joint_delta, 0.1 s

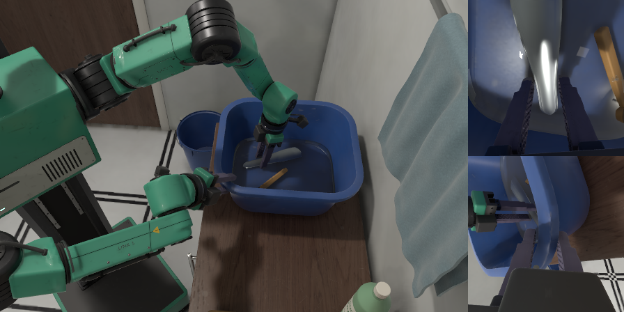R joints 89 -13 -110 70 -56 27 -128, 298 333 942, -11 73 -68, 12 -67 -73, 24. L joints 133 38 124 104 38 38 -31, 237 506 823, -6 -15 -99, 91 -40 1, 28. Torso joints 754. Camera 684 24 1681, -47 40 -79, 65 76 0

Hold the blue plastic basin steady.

R503499498499502504509476 L499499501500500501501490
